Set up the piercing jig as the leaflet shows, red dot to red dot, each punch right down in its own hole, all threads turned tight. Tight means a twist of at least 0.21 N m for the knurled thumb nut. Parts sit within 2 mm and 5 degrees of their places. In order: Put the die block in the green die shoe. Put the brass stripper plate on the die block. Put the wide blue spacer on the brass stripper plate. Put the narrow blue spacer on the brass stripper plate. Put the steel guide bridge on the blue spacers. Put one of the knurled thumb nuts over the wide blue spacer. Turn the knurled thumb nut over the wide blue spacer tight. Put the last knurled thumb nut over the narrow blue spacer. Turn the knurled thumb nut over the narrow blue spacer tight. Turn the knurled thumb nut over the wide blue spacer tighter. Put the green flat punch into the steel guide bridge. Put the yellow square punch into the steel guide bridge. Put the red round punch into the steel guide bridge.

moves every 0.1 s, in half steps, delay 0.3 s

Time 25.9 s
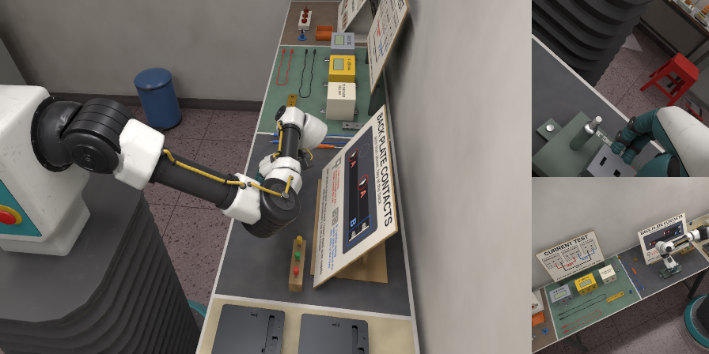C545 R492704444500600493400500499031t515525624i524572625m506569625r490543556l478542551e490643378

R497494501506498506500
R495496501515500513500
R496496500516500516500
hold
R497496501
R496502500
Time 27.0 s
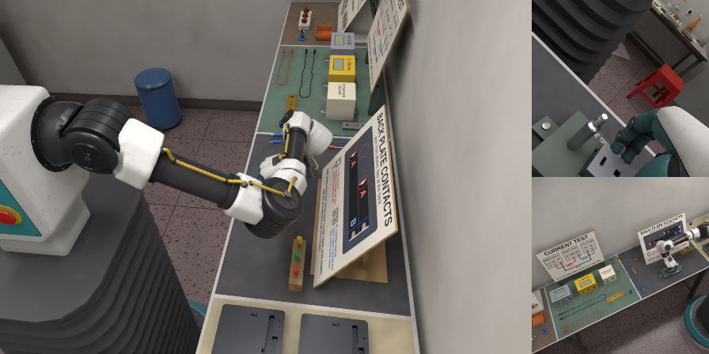C545 R491705445492600502400492497031t515525624i524572625m506569625r490543556l478542551e491641377

R499496497498500496500
R497498501493500492500
R495502504489500487500
R495502504488500489500
R496502502
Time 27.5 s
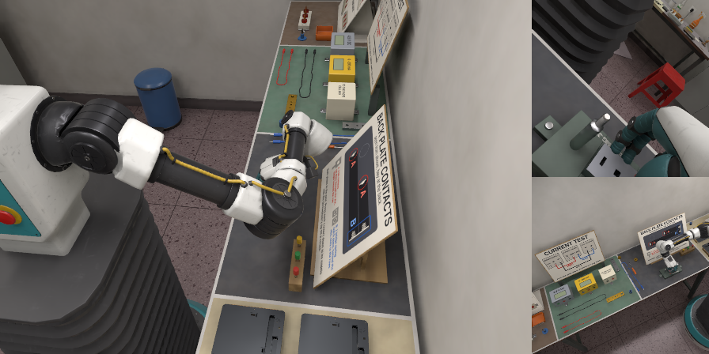C545 R491705444494600500400494497031t515525624i524572625m506569625r490543556l478542551e491642377

R497502501
R497502501
hold
R497498501501500498500
hold
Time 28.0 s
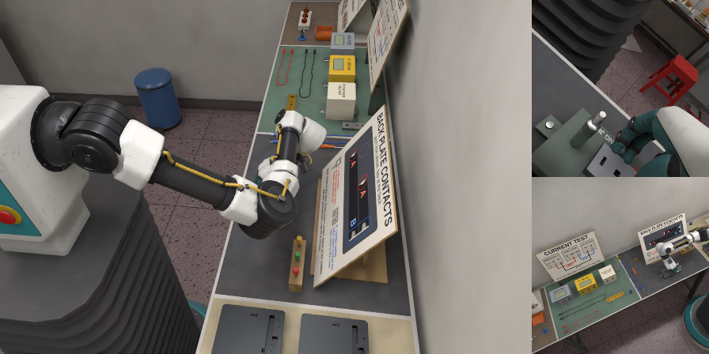C545 R491707445499600494400499498031t515525624i524572625m506569625r490543556l478542551e488646379

hold
Rt503521494i499490498m499489496
Rt501507499i500497500m500496499
Rt500499500i500501500m500501500
Rt500497500i500503500m500503500
Rt500496500i500505500m500505500
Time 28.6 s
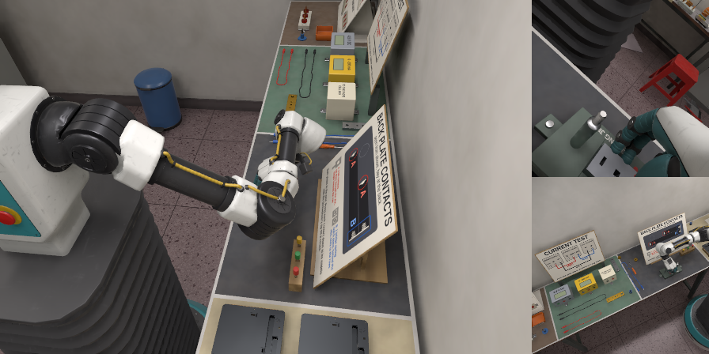C545 R491707445499600495400499498032t516524624i524573625m506569625r490543556l478542551e488646379

R498498499t500490500i500510500m500511500r500499502l501498504
Rt500492500i500506500m500512500r500498506l500499503
Ri500501500m500511500r500499504l501498506
Rl500499502
Rm500504501r500500502l501498503
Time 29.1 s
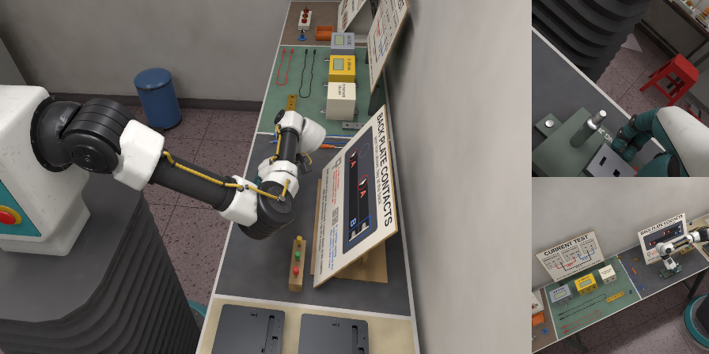C545 R491707445500600495400499498050t516515624i524582625m506579625r490542559l478540553e488646379

Rt499500500m500501501l501499503
Rr500500502
Rm500500501r500500502
R498494499m500499501r500500502
R498472499m500498501r500500502l500501501
R497444501
R499418502501504498500m500497500r500499501
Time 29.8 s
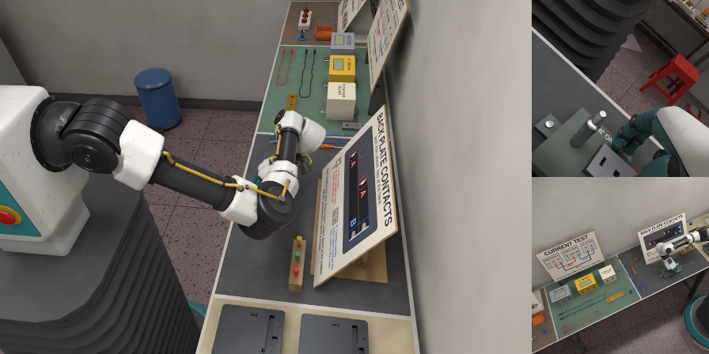C545 R491707445499600495400499498053t515513624i524580625m506583625r490541564l479538559e488645379

R500406504502508497500m500498499r500499501
R503418515503520490500
R506444526504534484500
R508470539506548481500
R510484547508556477500
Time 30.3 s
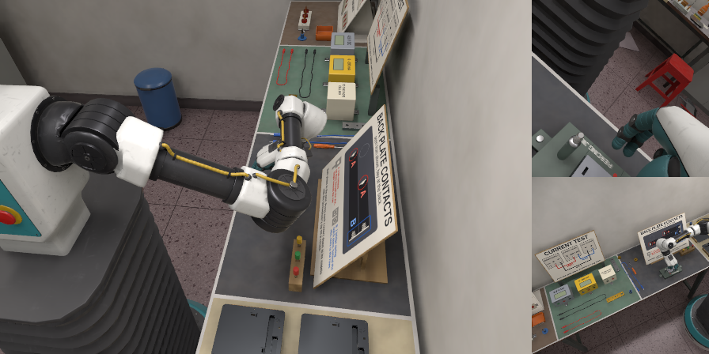C545 R491690446502600496400502502051t515513624i524580625m506580625r490540566l479539559e498628374

R511492554512562479500
R510496559517564482500
R507498561522564490500
R505496565525564493500
R503492568527564497500
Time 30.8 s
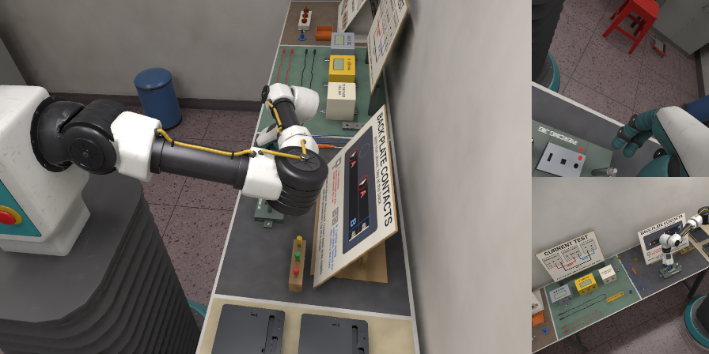C545 R495684457518598497414517548051t515513624i524580625m506580625r490540566l479539559e502617371

R499484571528562500500
R495474569529560505500
R491462568534560510500
R487448564537556512500
R485438558539552513500
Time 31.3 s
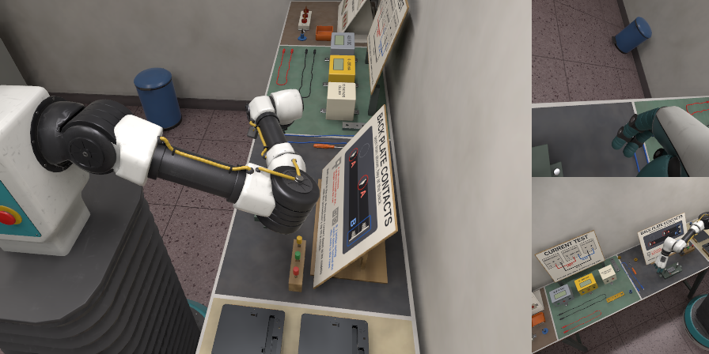C545 R496682475522597507455504589051t515513624i524580625m506580625r490540566l479539559e494635372

R487442548534540510500
R489456535526528508500
R494476519514516503500
R497490505
hold
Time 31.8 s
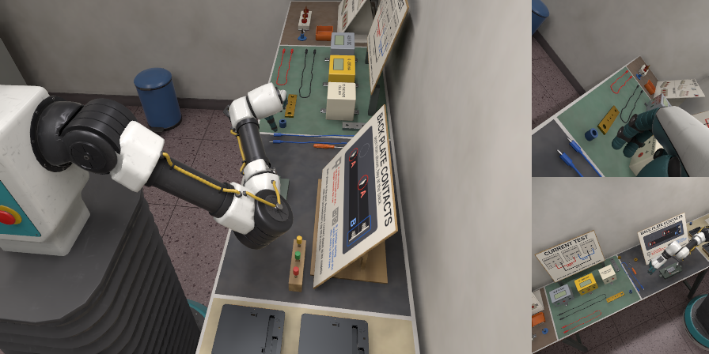C545 R493668490518594527498472596051t515513624i524580625m506580625r490540566l479539559e483651377

hold
hold
hold
Ri499502500m500499500
Rt500494501i498508501m499490497
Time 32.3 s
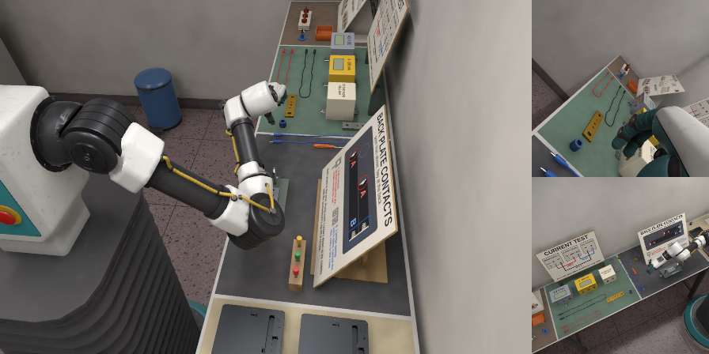C545 R493667491519593530503469595051t515513624i524580625m506580625r490540566l479539559e482652377

Rt500485501i495516501m499471479
Rt501479500i495521499m500466460
Rt501481498i494516498m500478460
Ri495510497m501492474
Rm501499488
Ri499502499m501499494
Rm500500496
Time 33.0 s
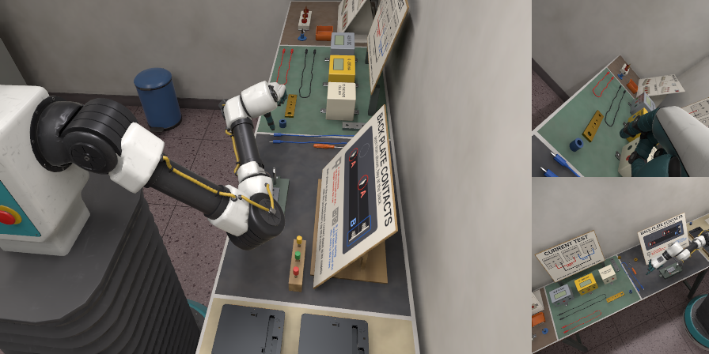C545 R493667491519593530503469595068t515491624i517604625m505544583r490540566l479539559e482652377

hold
hold
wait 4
B503501500
B509503500
B515506499
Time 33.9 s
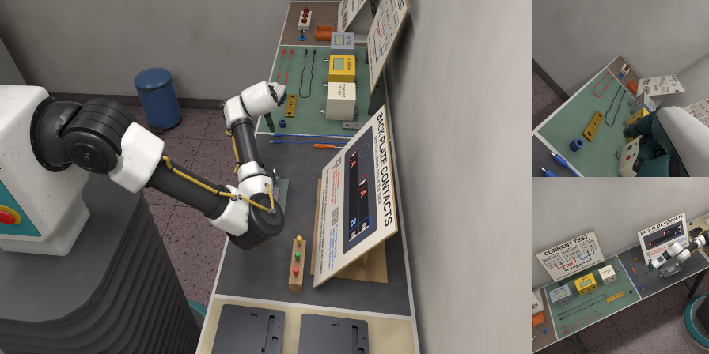C545 R493667491519593530503469595070t515488623i515603625m506544574r490540566l479539559e482652377

B522509498
B529512498
B535514498
B539516498
B543517498
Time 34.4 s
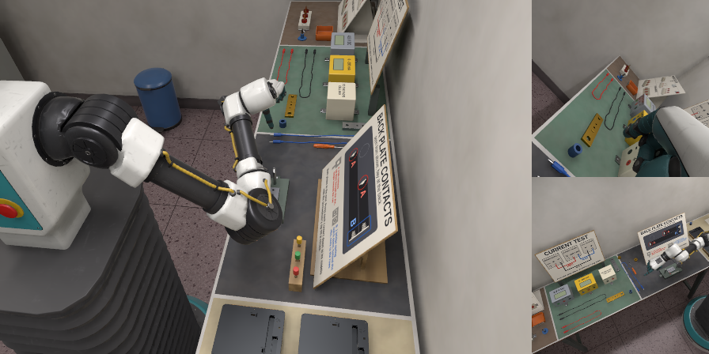C545 R491666500519593530503468595070t515488623i515603625m506544574r490540566l479539559e479653387

B546519497
B549520497
B551520497
B552520497
R498498504 B551520497
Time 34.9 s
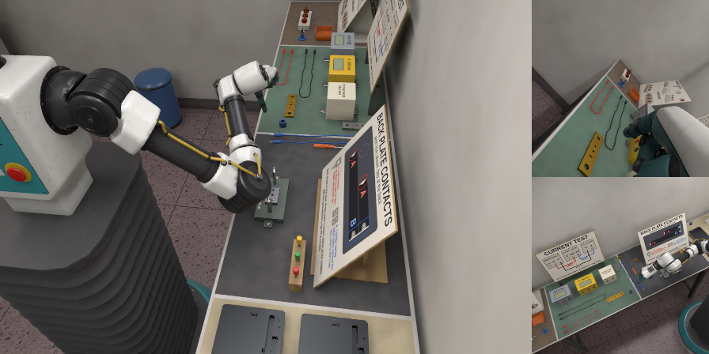C545 R487667521519593530504469595070t515488623i515603625m506544574r490540566l479539559e473652410

B550520497
B548520497
B546519498
B542517498
B537514498
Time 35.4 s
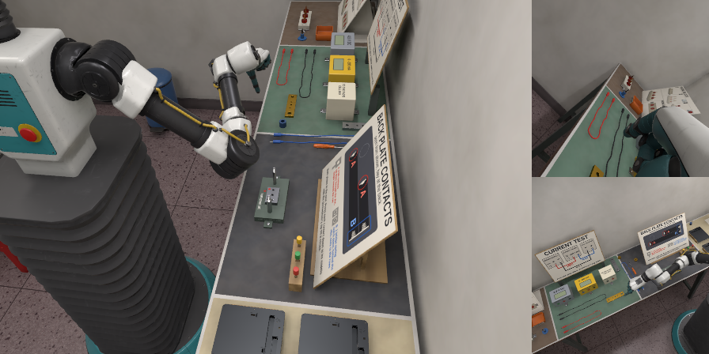C545 R482667549519594530505469595070t515488623i515603624m506544574r490540566l479539559e467652437

B531512498
B526510498
B519508499
B512505500
B506502500
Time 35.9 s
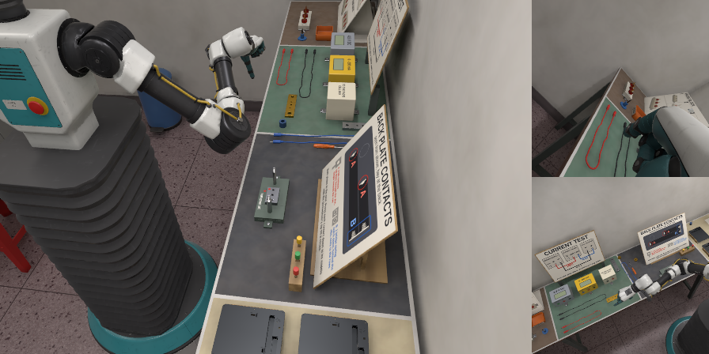C545 R478667569520594529506469595071t515488623i515604624m506544574r490540566l479539559e463652456

hold
hold
hold
hold
hold
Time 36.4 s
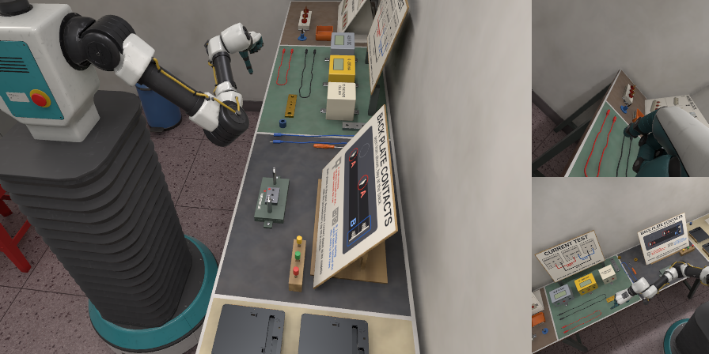C545 R477667573520593530506469595071t515488623i515604624m506544574r490540566l479539559e462652459

hold
hold
hold
hold
hold
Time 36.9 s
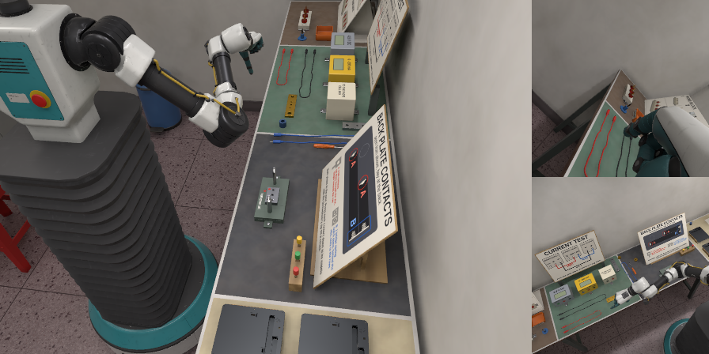C545 R477667573520593530506469595071t515488623i515604624m506544574r490540566l479539559e462652460

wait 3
R500498500500502500500t500502501i500499501
R507502499501514503500t500515501i500488501
R517508498499528506500t500516499
R527514496498542508500i500487495
R534518495499552511500t500508493i500488487
R539520494499556511500t500511487i500487483
R541520495499558511500t501510485i501491487
